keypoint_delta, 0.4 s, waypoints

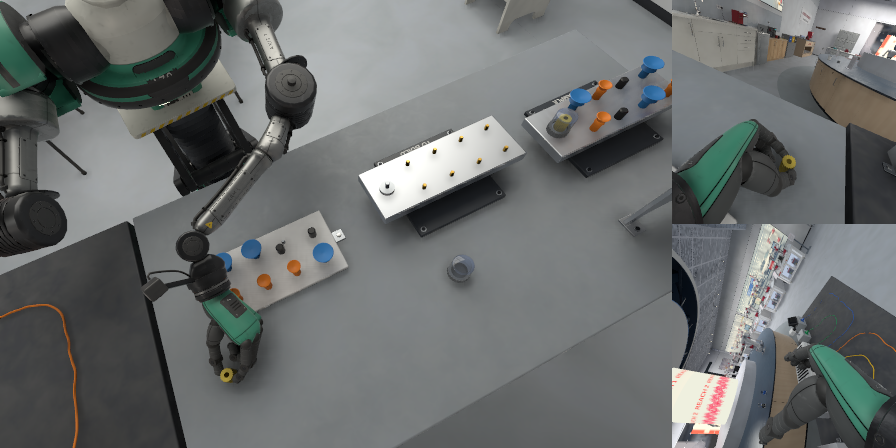R -655 172 94, 24 -10 -97, -91 32 -26, 96, tips 15 -12 123, 21 106 124, 4 106 125, -13 107 122, -28 104 102. L -231 640 40, -26 66 -70, -94 0 35, 8, tips 15 -31 125, 15 -64 126, 6 -43 74, -10 -40 66, -22 -39 60. Base. Camera 665, -7 90 44, 100 8 0

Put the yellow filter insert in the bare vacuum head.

R500500500 L500482500508499497492499502t501487496i502513496m500500497r500500496l501500497 B500500500
